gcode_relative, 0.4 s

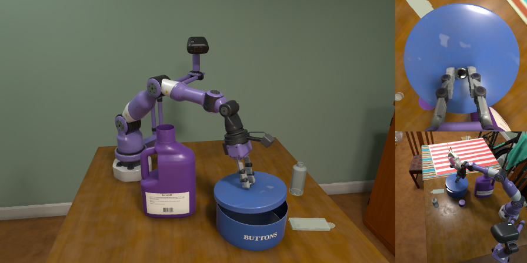R 489 14 147, 34 1 -94, 3 -100 0, 20. Camera 793 -596 579, -57 72 -39, 79 62 0

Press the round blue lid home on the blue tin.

G91 G1 X1.4 Y-1.2 Z-1.4 A0.2 B-0.3 C-0.3 S10.1
